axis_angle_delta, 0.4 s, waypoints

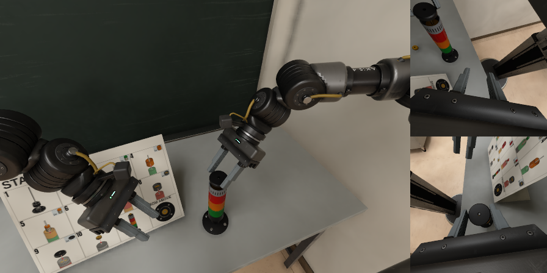R 417 -149 253, -17 62 -77, 96 27 0, 49. L 349 39 240, -32 -56 -77, -87 50 0, 40. Base. Head -17 41. Camera 131 -25 657, 72 -22 -66, -29 -96 0

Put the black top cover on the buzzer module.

right position: 0.0 0.0 -0.8; rotation: -0.31 -0.80 -0.51 0.1; gripper: 4.3
left position: 0.0 0.0 0.0
base: 0.0 0.0 0.0
head: 0.1 0.0
